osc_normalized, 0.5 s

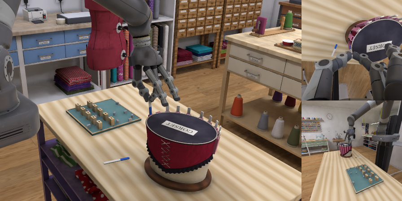R 543 -113 1034, 2 -23 -97, 8 -97 23, 0, tips 0 -11 175, 30 95 176, 0 9 177, -30 95 176. Base. Camera -201 -898 1520, 63 65 -42, 73 -68 4

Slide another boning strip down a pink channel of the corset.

[-0.002, -0.027, -0.219, 0.000, 0.000, 0.000, 1.00, 0.000, 0.000, 0.000, 0.000, 0.000, 0.000, 0.000, 0.000, 0.000, 0.000, 0.000, 0.000, 0.000, 0.000, 0.000]
